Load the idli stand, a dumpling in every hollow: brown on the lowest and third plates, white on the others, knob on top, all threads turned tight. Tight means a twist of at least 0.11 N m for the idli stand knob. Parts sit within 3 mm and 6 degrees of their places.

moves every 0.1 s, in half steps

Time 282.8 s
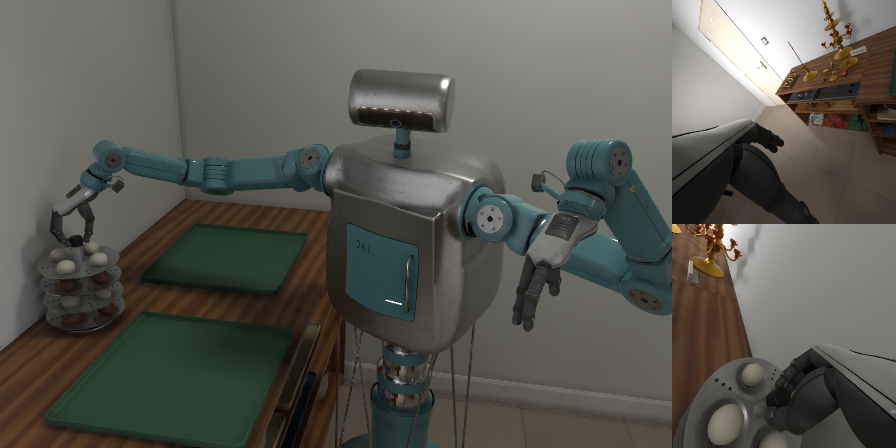C521 R345648589500600500408500461025t515525624i521565625m504565625e425621636 L579604446500600500564500577096t515512623i521394624m504394625e639610479

R498504500498600500500t501509498
R498504502500600500500m500495499
R498502502502600500500
R498502500502588500500
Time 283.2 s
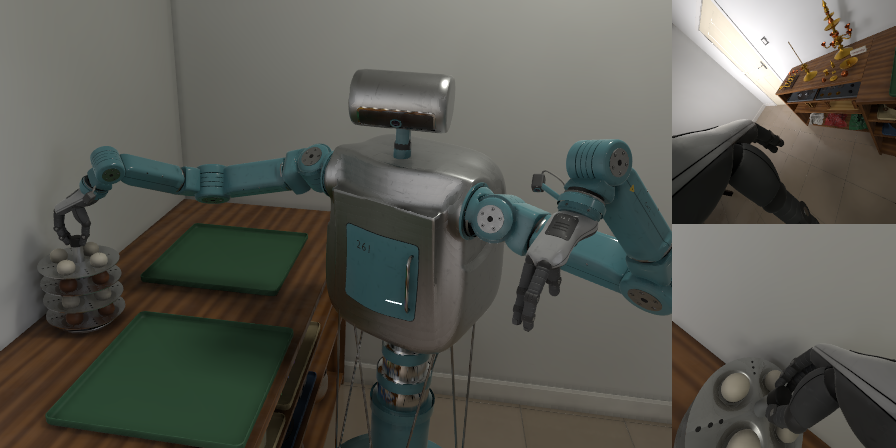C521 R344649589500600499405500530023t516527624i521564624m504565625e422624626 L579604446500600500564500577096t515512623i521394624m504394625e639610479

R500502500500574498500
R500502500500572498500
R500502500502580498500
R500502500502578498500
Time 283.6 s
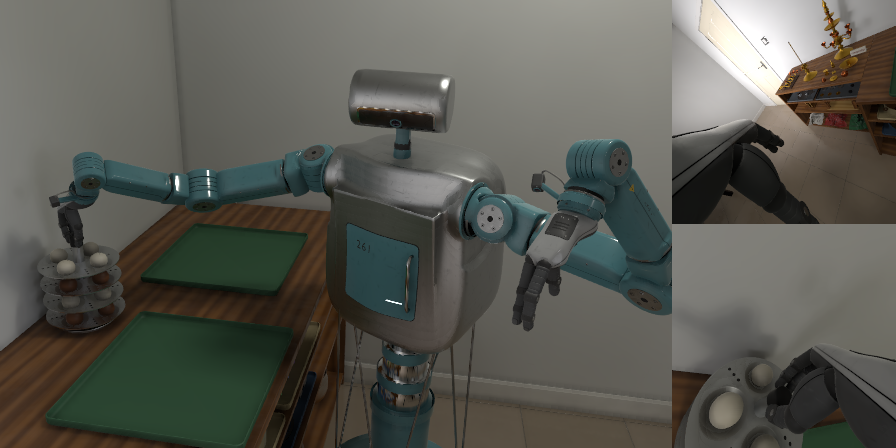C521 R344649589500600499435500576023t515527624i521564624m504565625e420622609 L579604446500600500564500577096t515512623i521394624m504394625e639610479

R500502498500570498500
R502500498500548500500t500504500i500498500m500498500
R503496497t501500500i500501500m500499500
R502496498502504498500t500499500m500501500
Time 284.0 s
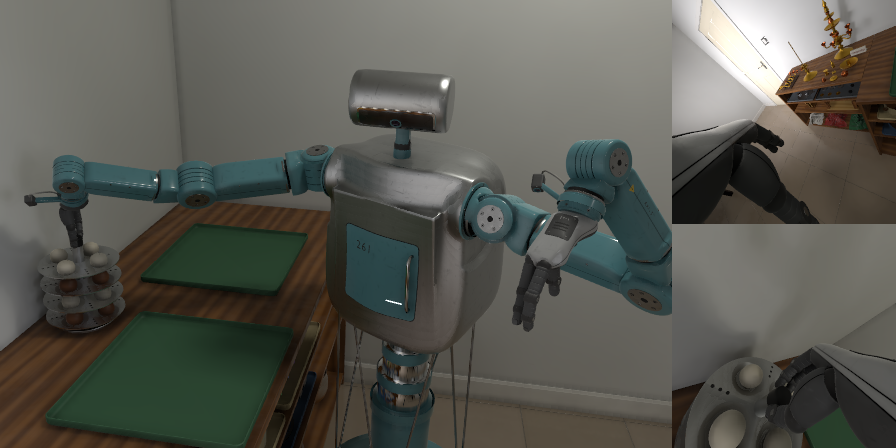C521 R344648589499600499465500594024t515527624i522565625m504566626e419613595 L579604446500600500564500577096t515512623i521394624m504394625e639610479

R502498498t500498500i500501500m500501500
Rt500497500i500502500m500502500
Rt500498500m500501499
Rt500499500m500501499
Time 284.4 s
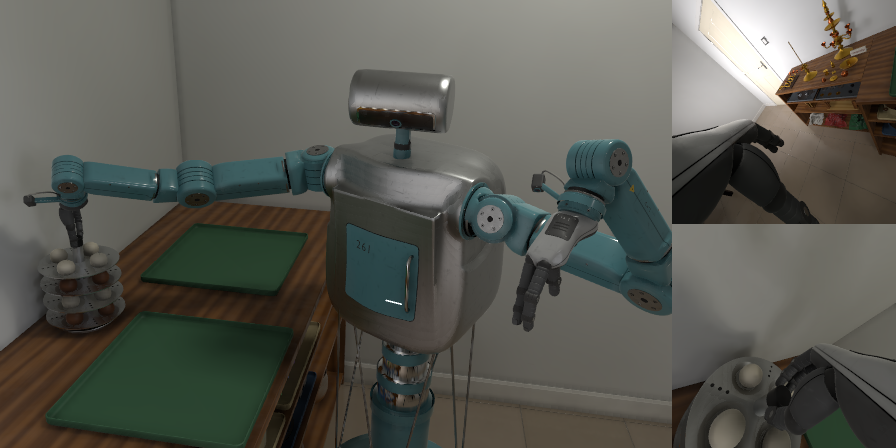C521 R344648589500600500465500594029t515524624i522568625m504568626e419613594 L579604446500600500564500577096t515512623i521394624m504394625e639610479

R500500500500494500500
R500500500500472500500
R500500500500446500500t500501500
R500500500498420500500m500499500e505552608
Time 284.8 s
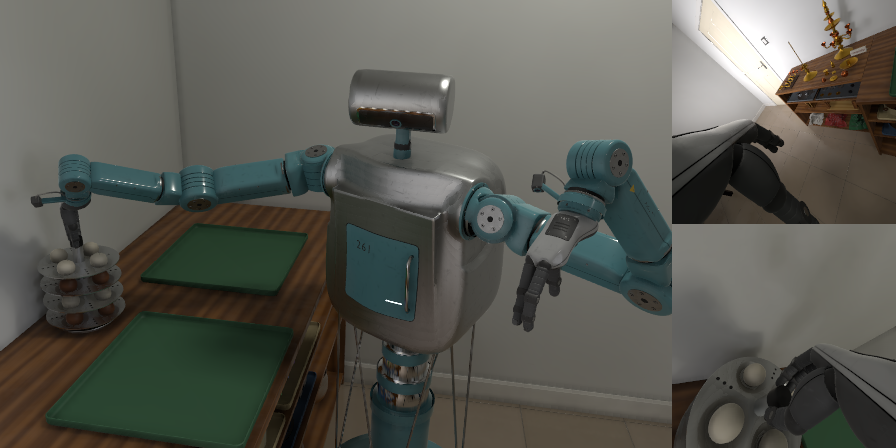C521 R344648589500600500452500588029t515524624i522568625m504569625e419619602 L579604446500600500564500577096t515512623i521394624m504394625e639610479

R502500500498402500500t501500500m500502500
R502500500500392500500t500499500i500501500
R502498500500390500500i500502500
R502498500498392500500
